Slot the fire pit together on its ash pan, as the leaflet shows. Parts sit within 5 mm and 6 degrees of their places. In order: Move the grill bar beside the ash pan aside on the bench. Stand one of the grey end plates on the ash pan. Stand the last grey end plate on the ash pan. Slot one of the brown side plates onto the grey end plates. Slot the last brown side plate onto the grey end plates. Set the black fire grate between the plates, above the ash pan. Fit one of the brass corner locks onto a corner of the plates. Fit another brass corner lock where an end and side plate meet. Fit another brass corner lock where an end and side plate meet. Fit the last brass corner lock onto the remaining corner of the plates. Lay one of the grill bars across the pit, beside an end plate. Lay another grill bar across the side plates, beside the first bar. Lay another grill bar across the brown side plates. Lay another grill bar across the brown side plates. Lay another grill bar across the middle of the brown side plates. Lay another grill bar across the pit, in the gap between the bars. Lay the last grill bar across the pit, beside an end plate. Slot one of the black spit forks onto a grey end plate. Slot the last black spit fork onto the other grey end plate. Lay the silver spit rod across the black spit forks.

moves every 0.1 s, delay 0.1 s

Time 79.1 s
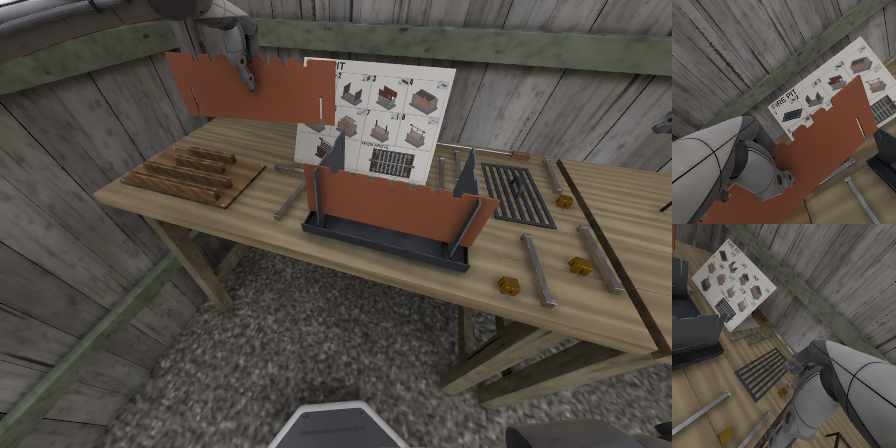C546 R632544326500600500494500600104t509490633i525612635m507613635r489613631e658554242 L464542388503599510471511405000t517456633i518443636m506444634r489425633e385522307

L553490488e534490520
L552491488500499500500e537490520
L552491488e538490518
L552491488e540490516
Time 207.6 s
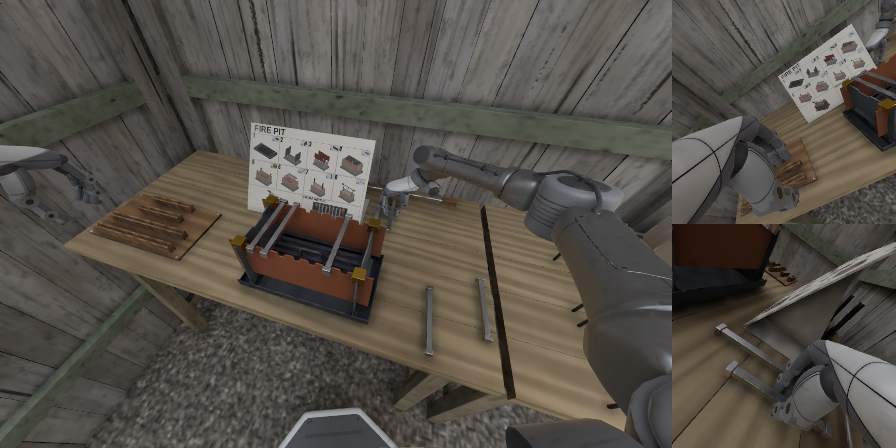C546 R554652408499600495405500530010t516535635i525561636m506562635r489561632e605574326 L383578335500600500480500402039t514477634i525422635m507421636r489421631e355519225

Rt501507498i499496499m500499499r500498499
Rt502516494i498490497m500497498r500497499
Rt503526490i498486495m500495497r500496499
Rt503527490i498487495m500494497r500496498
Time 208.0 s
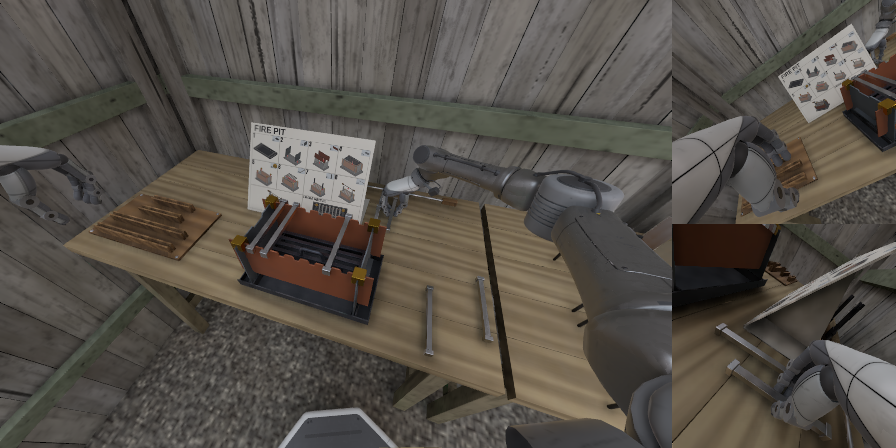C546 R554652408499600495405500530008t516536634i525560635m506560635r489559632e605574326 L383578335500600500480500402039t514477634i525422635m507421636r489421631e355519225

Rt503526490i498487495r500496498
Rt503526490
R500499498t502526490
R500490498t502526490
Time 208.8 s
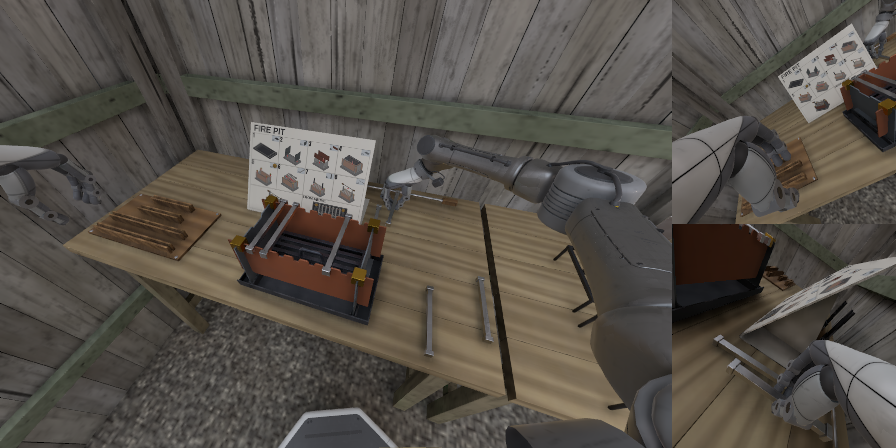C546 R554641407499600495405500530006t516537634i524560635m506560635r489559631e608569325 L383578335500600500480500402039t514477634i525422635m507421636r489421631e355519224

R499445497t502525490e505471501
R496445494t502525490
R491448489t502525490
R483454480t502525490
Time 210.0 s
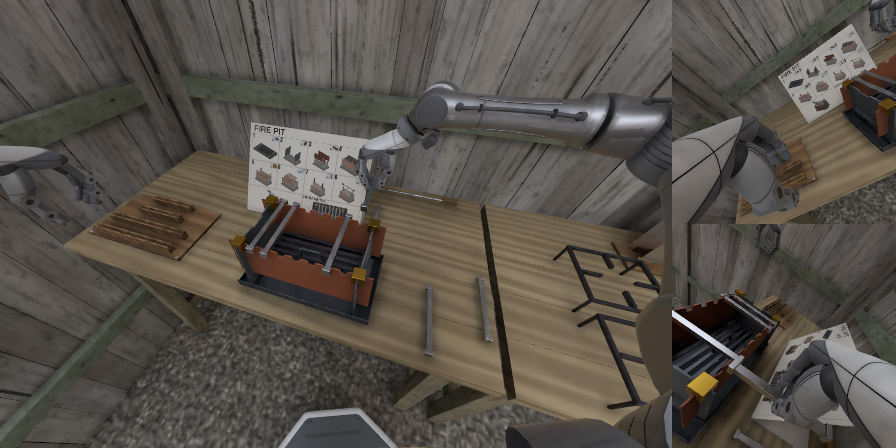C546 R526599377499600494404501529006t516537634i524560635m506560635r489559631e619540319 L383578335500600500480500402039t514477634i525422635m507421636r489421631e355519225

R466486459499499501500t501525490e492490504
R466486460t501525490e490489505
R466486460t501525490
R466491459499499500500t501525490
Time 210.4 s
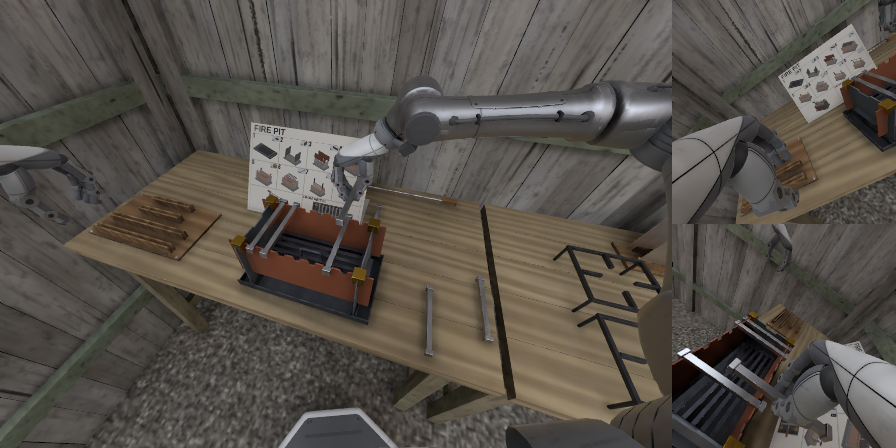C546 R511593360499600494404501528006t516538634i524560636m506560635r489559631e616534320 L383578335500600500480500402039t514477634i525422635m507421636r489421631e355519225

R467497460t501524490
R473512468t501524490
R482526478499500501500t501524490
R492530488t501524490
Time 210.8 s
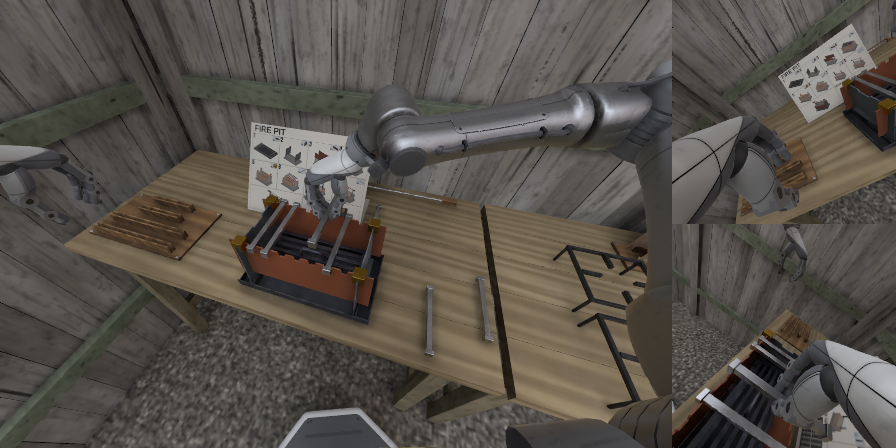C546 R498596346500600493404502527006t516538634i524560636m506560635r489559631e610533325 L383578335500600500480500402039t514477634i525422635m507421636r489421631e355519225

R498523495t501524491
R501512497t501524491
Rt500524491
R501499498t500524491
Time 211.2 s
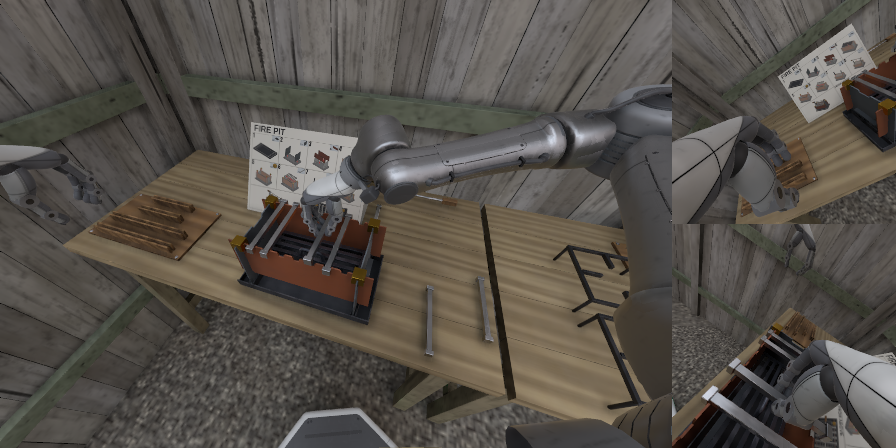C546 R496604343499600492404501528006t516537634i524560635m506560635r489559631e608541327 L383578335500600500480500402039t514477634i525422635m507421636r489421631e355519225

Rt500524491
Rt500525491
R502500500499499500500t500525491
R502502500498498501500t500525491
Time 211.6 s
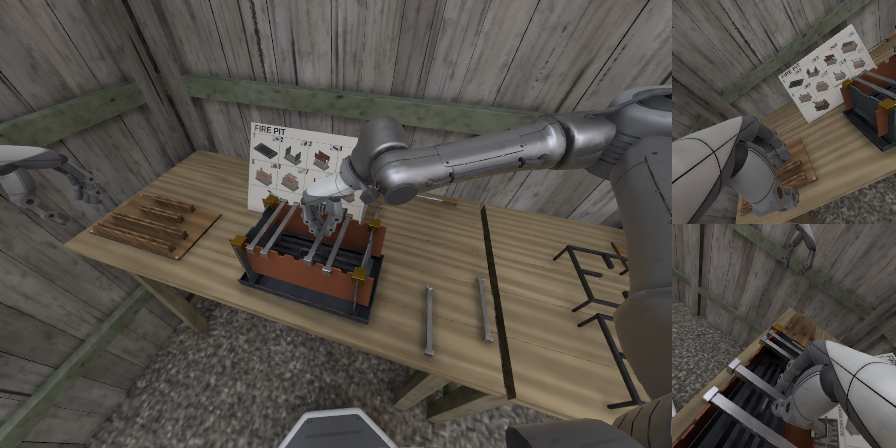C546 R496604343499600492404501527006t516537634i524560635m506560635r489559631e608541327 L383578335500600500480500402039t514477634i525422635m507421636r489421631e355519225

R502504499499497501500t500524490
R502507498t500524490
R501509498499499500500t500524490
R501509499t500524491
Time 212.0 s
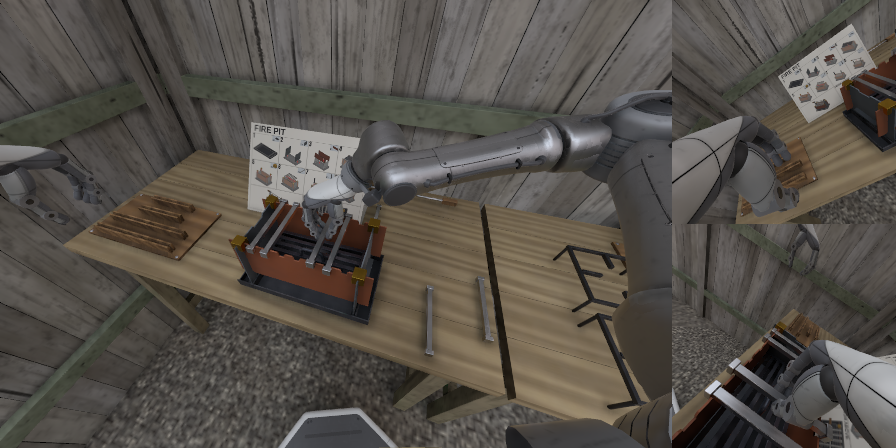C546 R496607343499600490403501524006t516537634i524560636m506560635r489559631e608542327 L383578335500600500480500402039t514477634i525422635m507421636r489421631e355519225

R501505499t500524491
Rt500524491
Rt500524491
Rt500524490
R501500499t500519493i499488495m500496498r500498499
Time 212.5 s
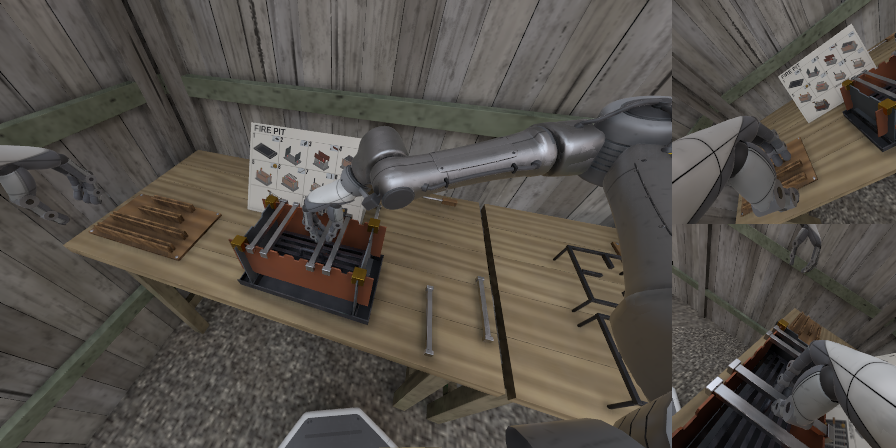C546 R496609343499599490403501524006t516537634i524560636m506560634r489558631e608544327 L383578335500600500480500402039t514477634i525422635m507421636r489421631e355519225

Rt500506498i500496498m500499499r500499500
Rt500499500i499500500m500501500r500501500
Ri499501500
Ri499501500m500501500r500501500
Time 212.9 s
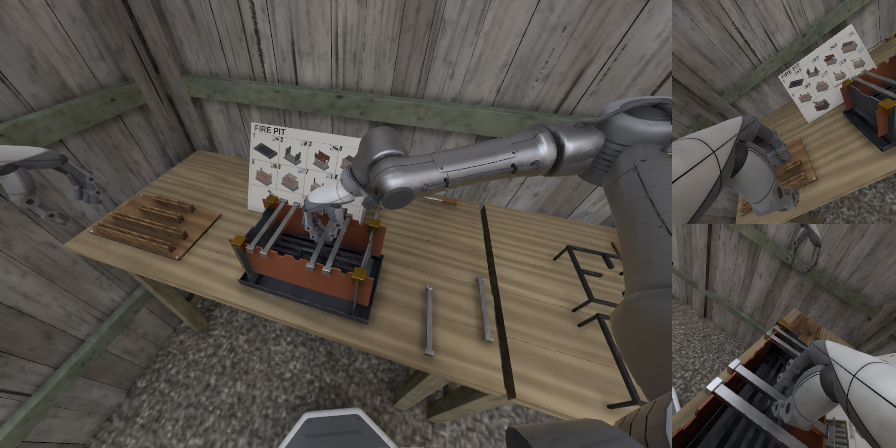C546 R496609343499599490403501524009t516535634i524561636m507561634r489559631e608544327 L383578335500600500480500402039t514477634i525422635m507421636r489421631e355519225

Rt500500499i500501500m500501500r500502500
Rt500498500i500503500m500503500r500503500
Rt499494500i500509500m500507501r500509500
Rt499491500i500510500m500510501r500509500
R501499499t499493500i501509500m500510501r500510500
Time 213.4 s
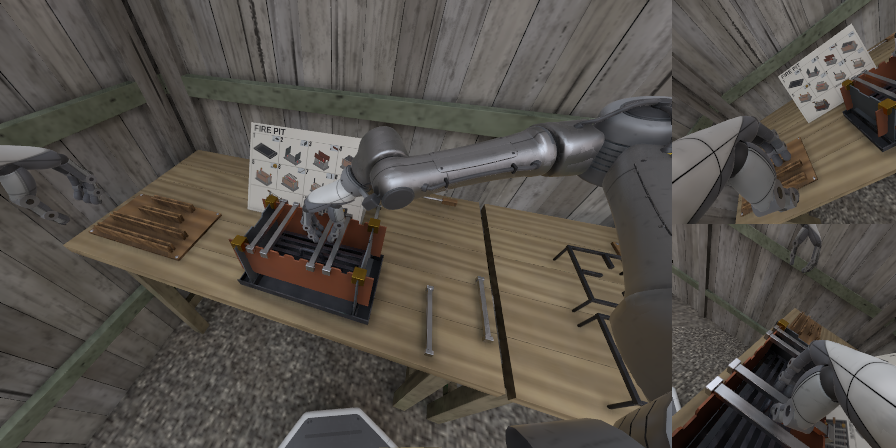C546 R496609343499599490403501524020t515531634i524568636m507566635r489566631e608544327 L383578335500600500480500402039t514477634i525422635m507421636r489421631e355519225

Rr500508500
Rm500503500r500505500
hold
hold
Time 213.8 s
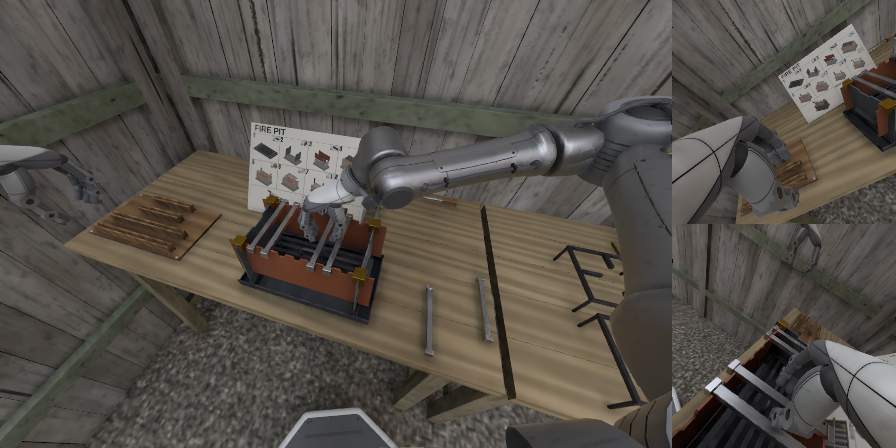C546 R496609343499599490403501524030t515528634i525575636m507574635r489575631e608544327 L384578335500600500480500402039t514477634i525422635m507421636r489421631e355519225

Rt499497501
hold
R502497499
R502488499t499496500
R502477499e500482498
R506464502e502474495
R512458506t500501500e507472491
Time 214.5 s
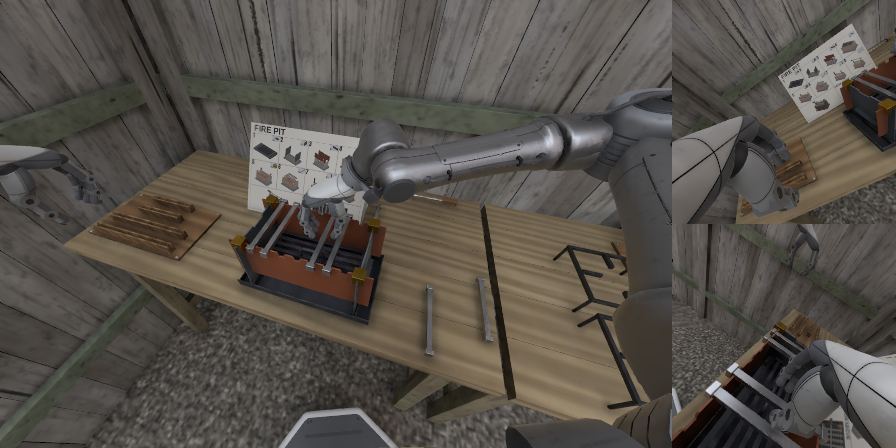C546 R497605343499599490403501524033t514525634i525575636m507574635r489575631e608540326 L383578335500600500480500402039t514477634i525422635m507421636r489421631e355519225

R525467515499501501500t500502500e516480486
R538480523499502501500
R546491528498502500500t500501500
R547497530498502500500
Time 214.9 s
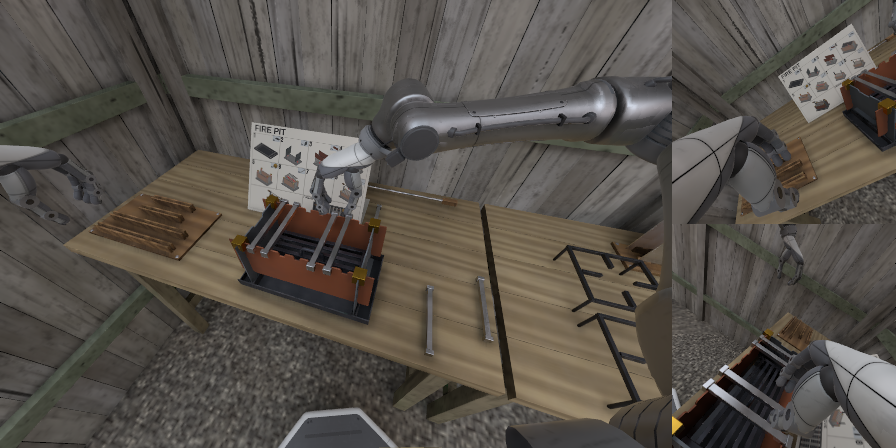C546 R507591350497599489403500525032t515526634i525575636m507574635r489575631e616532321 L384578335500600500480500402039t514477634i525422635m507421636r489421631e355519225

R547499530
R546500529499501500500
R544505530498502500500e511507492
R541512532e506510497
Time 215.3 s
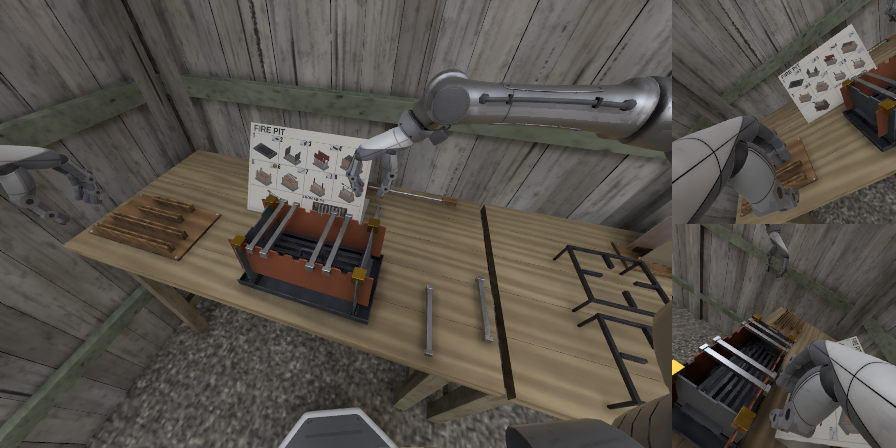C546 R526591362496599487404500527032t515526634i525575636m507574635r489575631e624534314 L383578335500600500480500402039t514477634i525422635m507421636r489421631e355519225

R536523533499501500500e501515502
R529532532499501500500
R521539530
R514543528
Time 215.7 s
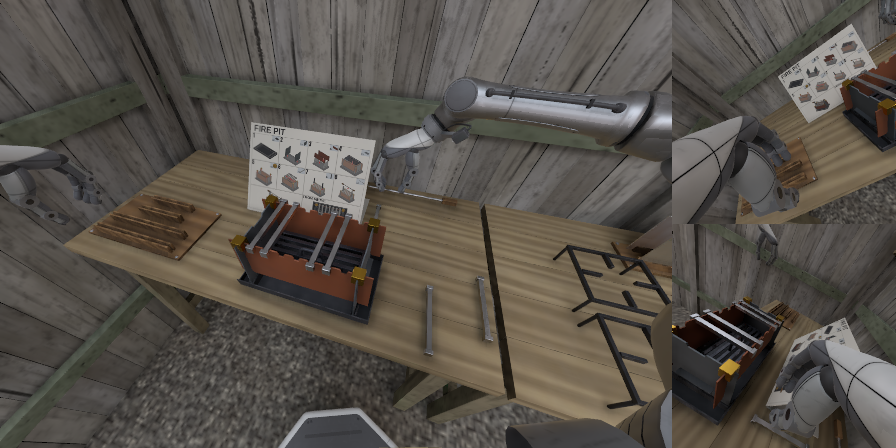C546 R541600376495599484404500529032t515526634i525575636m507574635r489575631e625540314 L383578335500600500480500402039t514477634i525422635m507421636r489421631e355519225

R510546526500500500500
R508547525e481528516
R505548524
R501547524
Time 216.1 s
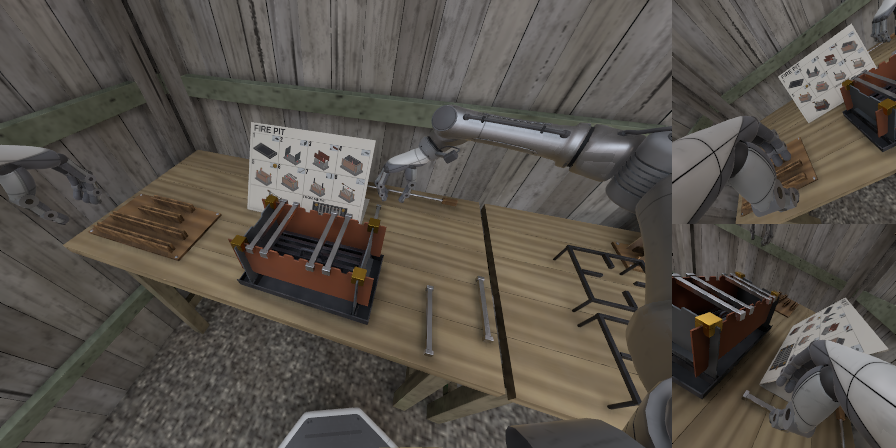C546 R546619388495598483404500529032t515526634i525575636m507574635r489575631e620553319 L383578335500600500480500402039t514477634i525422635m507421636r489421631e355519225

R493544522
R485538518
R483529512
R485519508
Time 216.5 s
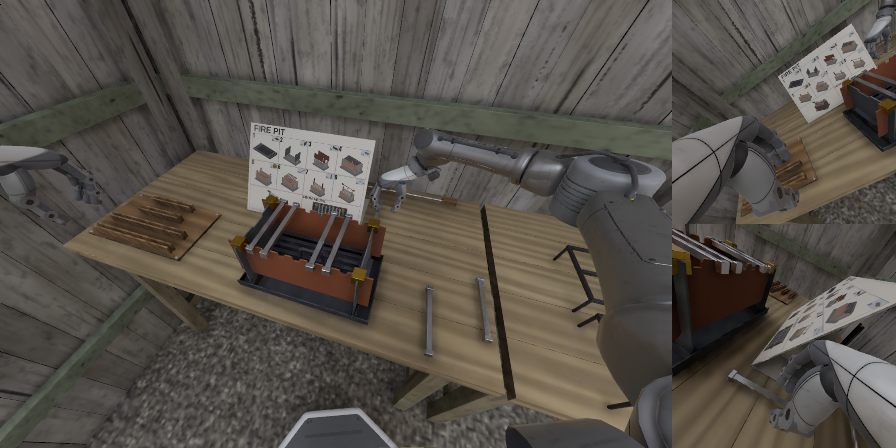C546 R544638398495598483404500529032t515526634i525575636m507574635r489575631e608566326 L383579335500600500480500402039t514477634i525422635m507421636r489421631e355519224

R491509503501501500500
hold
hold
R501499499500500500500
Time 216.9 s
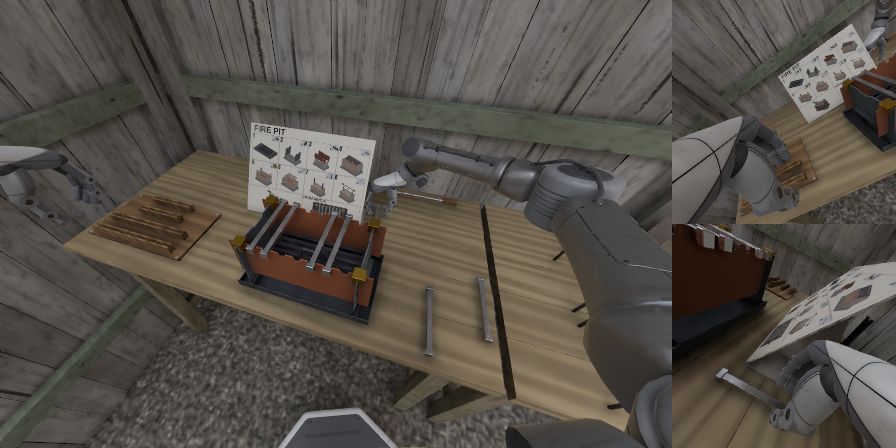C546 R540644400495598483405500530032t515526634i525575636m507574635r489575631e603570328 L383579335500600500480500402039t514477634i525422635m507421636r489421631e355519224

hold
hold
R499508500t500502500i500498500m500498500r500498500e492503503
R498517500500499500500t501505500i500494500m500495500r500495500
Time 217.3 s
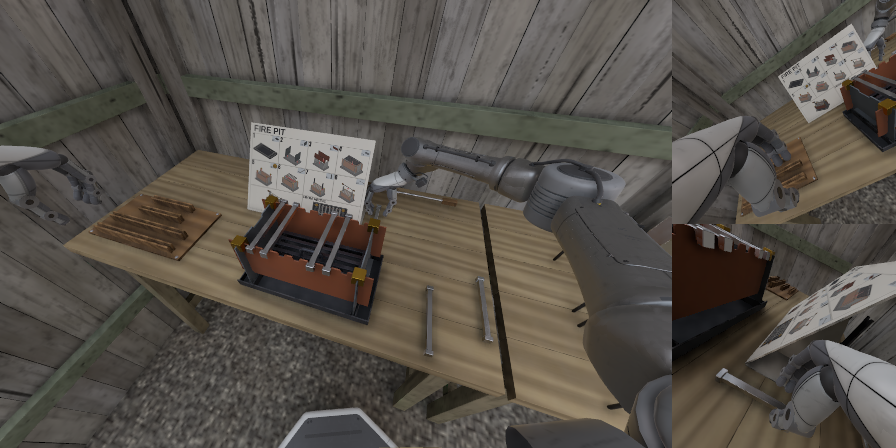C546 R540644400495598483405500530032t515526634i525575636m507574635r489575631e603570328 L383579335500600500480500402039t514477634i525422635m507421636r489421631e355519224

R498520500t501505500m500495500
R500517499t501505500i500494500m500495500r500495500
R501509499501500500500t501504500i500494500m500495500r500495500
Rt501504500i500494500m500495500r500495500
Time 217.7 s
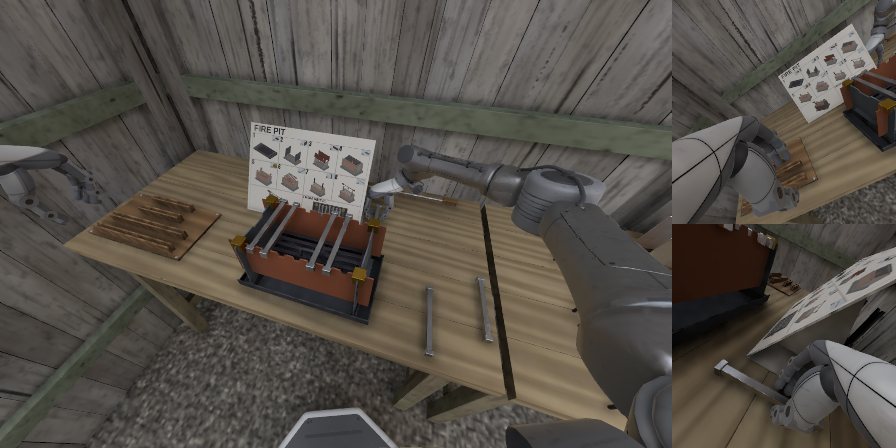C546 R539651401495598483404500529021t515532634i525568636m507569635r489570631e599574329 L383578335500600500480500402039t514477634i525422635m507421636r489421631e355519224

Rt501504500i500494500m500496500r500495500
Rt501504500i500494500m500496500r500495500
Rt500499500i500494500m500496501r500495500
R502502498t500499500i500499500m500496501r500495500
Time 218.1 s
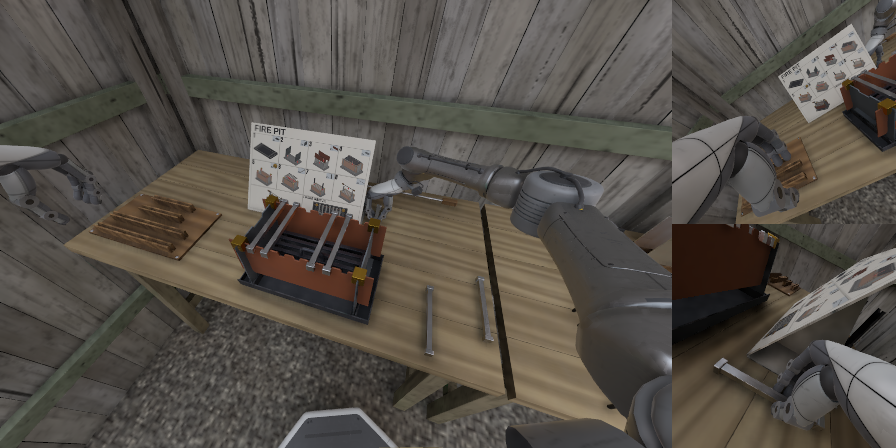C546 R539651401495599484404500529011t516536634i525562636m507564635r489563631e599574329 L383578335500600500480500402039t514477634i525422635m507421636r489421631e355519225

Ri499499499m500496501r500495500
Rm500495500r500495500
Rm500495500r500500499
Rt501504499i500498499m499500500r500499499
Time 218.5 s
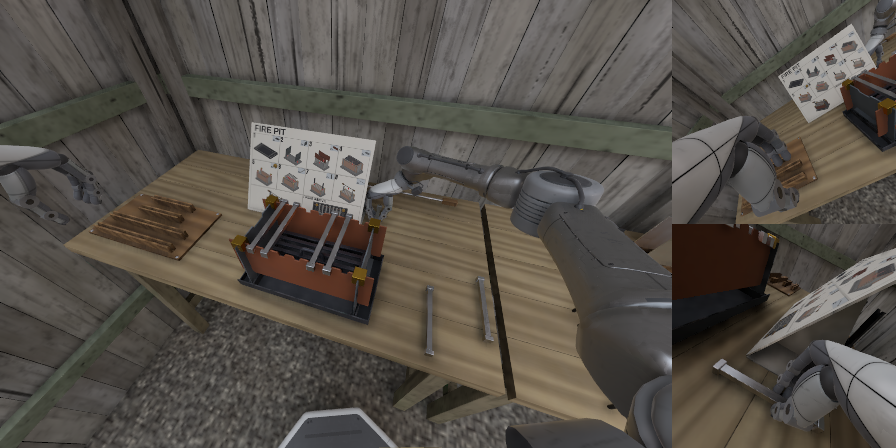C546 R539651401495599484404499529010t516533635i525560636m507559635r489558632e600574329 L383578335500600500480500402039t514477634i525422635m507421636r489421631e355519225

Rt502514496i499494498m499499499r500498499
Rt503523493i498489496m499496498r500498499
Rt503528489i498486494m500493497r500497499
Rt503527490i498486494
R503501498t502526490
